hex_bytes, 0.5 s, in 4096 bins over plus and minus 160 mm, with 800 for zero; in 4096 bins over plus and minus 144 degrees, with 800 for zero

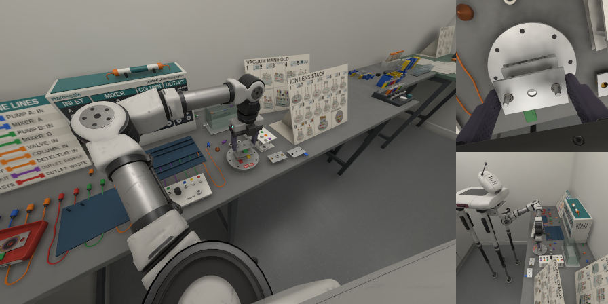R 64 410 443, -1 100 0, 91 1 40, 75. Base. Camera 506, 0 71 70, 100 0 0

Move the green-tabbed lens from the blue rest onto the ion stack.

8087FC8DD800800800685800800800
